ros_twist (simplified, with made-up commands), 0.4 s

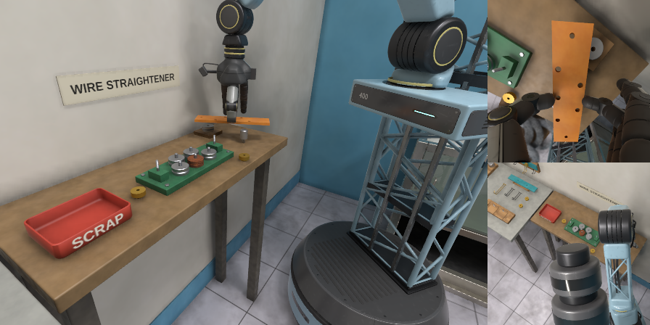R 550 -187 73, 0 0 -100, -35 -94 0, 46, tips 0 -36 160, 30 95 176, 0 33 162, -30 108 170. Camera 785 585 307, -31 -85 -43, -95 32 4

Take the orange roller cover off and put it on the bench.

twist: {linear: {x: -0.134, y: -0.139, z: -0.082}, angular: {x: 0.01, y: 0.00, z: -0.97}}
gripper: {position: 0.031}
thumb: {thumb_x: 0.000, thumb_y: 0.000, thumb_z: 0.000}
index: {index_x: 0.000, index_y: 0.000, index_z: 0.000}
middle: {middle_x: 0.000, middle_y: 0.000, middle_z: 0.000}
ring: {ring_x: 0.000, ring_y: 0.000, ring_z: 0.000}
